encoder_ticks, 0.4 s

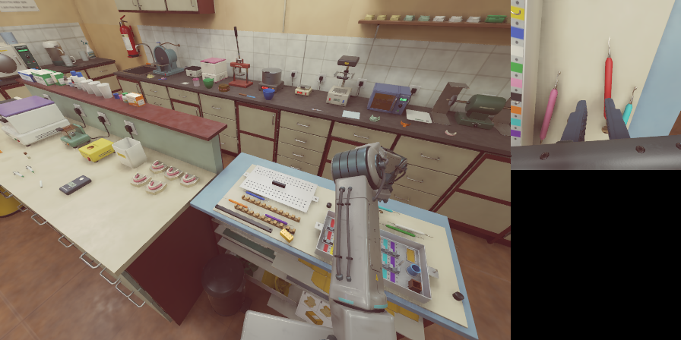R joints -3 59 -44 75 42 63 45, 644 -218 65, -1 0 -100, 100 -1 -1, 23. Torso joints 553. Base. Camera 8 165 725, 75 14 -64, 18 -98 0
2009,2718,1552,2901,2520,2761,2561,23,553,0,0,2048

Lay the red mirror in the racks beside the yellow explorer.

2015,2751,1552,2847,2535,2775,2638,23,554,0,0,2048
